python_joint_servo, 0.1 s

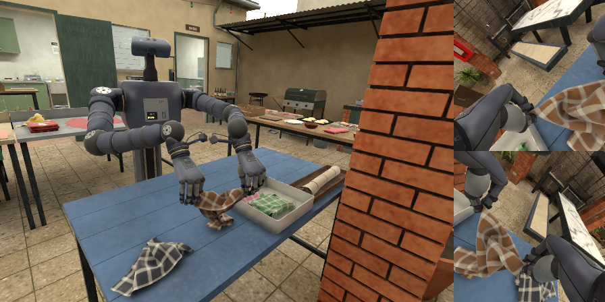R joints 68 15 -55 68 34 -75 37, 718 -89 155, 3 -1 -100, 100 6 3, 0, tips 15 38 125, 22 51 126, 4 47 125, -13 47 121, -28 49 110. L joints 82 12 -80 50 57 -59 36, 764 83 156, 3 0 -100, -99 11 -3, 0, tips 15 -37 125, 22 -50 126, 6 -49 125, -13 -47 122, -28 -49 109. Torso joints 684. Base. Camera 1278 -371 529, -77 55 -32, 56 82 4
right.servo_j([1.179, 0.265, -0.962, 1.189, 0.598, -1.315, 0.653])
right.gripper.move(0.000)
right.move_thumb(0.015, 0.038, 0.125)
right.move_index(0.022, 0.051, 0.126)
right.move_middle(0.004, 0.047, 0.125)
right.move_ring(-0.013, 0.047, 0.121)
right.move_little(-0.028, 0.049, 0.110)
left.servo_j([1.433, 0.218, -1.388, 0.865, 0.997, -1.022, 0.621])
left.gripper.move(0.000)
left.move_thumb(0.015, -0.037, 0.125)
left.move_index(0.022, -0.050, 0.126)
left.move_middle(0.006, -0.049, 0.125)
left.move_ring(-0.013, -0.047, 0.122)
left.move_little(-0.028, -0.049, 0.109)
torso.move(0.684)
base.move(0.000, 0.000, 0.000)

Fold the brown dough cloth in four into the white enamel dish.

right.servo_j([1.167, 0.264, -0.964, 1.185, 0.591, -1.303, 0.654])
right.move_thumb(0.021, 0.079, 0.101)
right.move_index(0.018, 0.026, 0.113)
right.move_middle(0.005, 0.035, 0.118)
left.servo_j([1.422, 0.215, -1.392, 0.858, 0.992, -1.011, 0.622])
left.move_thumb(0.021, -0.079, 0.101)
left.move_index(0.018, -0.027, 0.113)
left.move_middle(0.005, -0.038, 0.119)
torso.move(0.707)
